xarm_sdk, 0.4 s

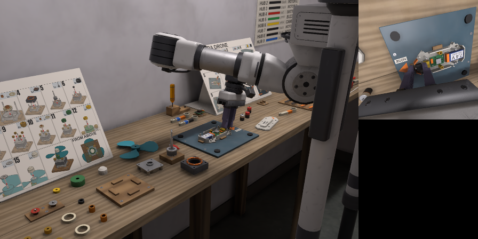R 573 -148 33, 0 22 -97, 0 97 22, 22. Base. Camera -121 801 504, 66 -66 -36, -71 -70 0
arm.set_servo_cartesian([572.7, -148.0, 33.1, 167.0, 0.2, 180.0])
arm.set_gripper_position(171)
base.move(0.0, 0.0, 0.0)

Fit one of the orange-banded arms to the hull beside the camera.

arm.set_servo_cartesian([561.9, -184.0, 81.8, 172.1, 0.2, 187.4])
